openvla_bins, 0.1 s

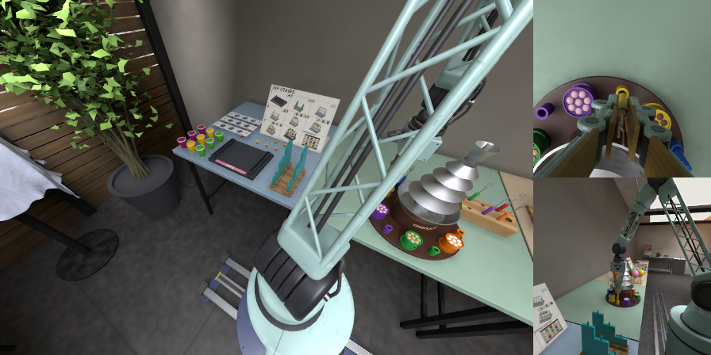R 481 15 728, 0 68 73, 43 -66 62, 11. Base. Camera 1443, 0 -68 -73

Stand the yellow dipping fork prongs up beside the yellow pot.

128 131 131 128 128 128 1 128 128 128
